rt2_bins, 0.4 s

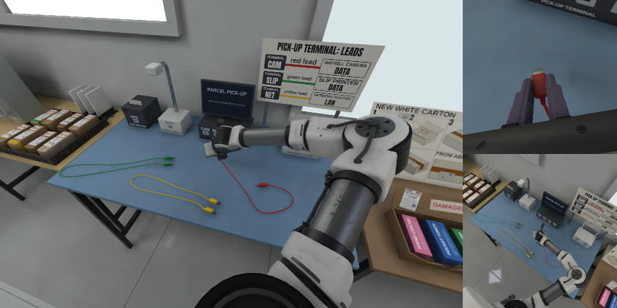R 775 249 87, 48 36 -80, 59 -80 0, 17. Base. Camera 249 24 627, 69 21 -69, 29 -96 0

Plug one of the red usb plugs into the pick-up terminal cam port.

0 148 173 127 137 115 75 235 128 128 128
